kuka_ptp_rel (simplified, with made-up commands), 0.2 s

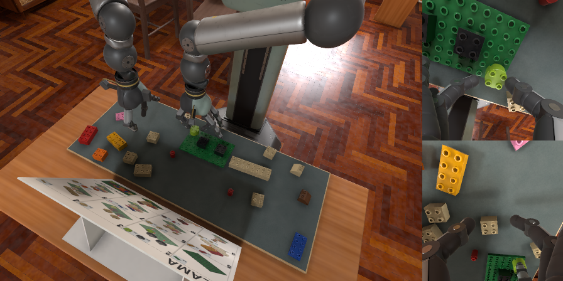R joints 106 28 -126 97 -60 10 -34, 545 -180 82, 0 1 -100, -98 -20 0, 45, tips 0 -32 145, 23 98 133, 0 31 146, -23 98 133. L joints 94 5 -112 96 -68 2 -72, 459 -24 51, 0 0 -100, 31 -95 0, 33, tips 0 25 144, 23 -84 143, 0 -25 146, -23 -81 143. Torso joints 673. Base. Camera 922 233 688, -55 -23 -80, -45 89 5

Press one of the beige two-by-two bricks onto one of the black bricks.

R: PTP_REL {A1 -2.12, A2 -3.54, A3 1.21, A4 -1.75, A5 0.14, A6 -0.70, A7 2.22}
R: GRIP(45.0)
L: PTP_REL {A1 0.76, A2 6.07, A3 1.30, A4 6.09, A5 -1.26, A6 -1.28, A7 7.16}
L: GRIP(43.9)
L: SET_thumb({thumb_x 0.0, thumb_y 4.0, thumb_z 1.0})
L: SET_index({index_x 0.0, index_y -8.5, index_z -5.7})
L: SET_middle({middle_x 0.0, middle_y -2.4, middle_z 0.3})
L: SET_ring({ring_x 0.0, ring_y -11.2, ring_z -6.7})
